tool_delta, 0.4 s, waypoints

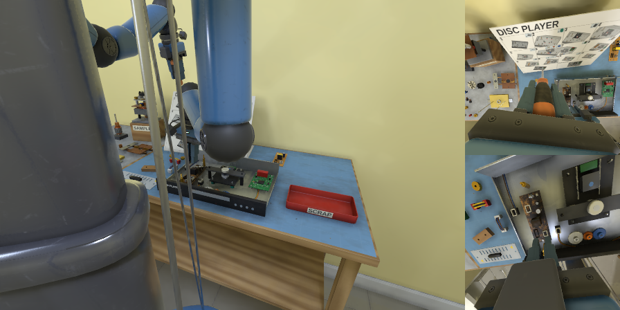R -142 336 680, -7 100 5, 91 8 -41, 11. L -221 80 919, 8 97 22, 83 6 -55, 30. Base. Camera 436, 0 43 90, 100 -1 0

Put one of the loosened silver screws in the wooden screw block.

R462491520490498491500 L504495497500501499471 B500500500
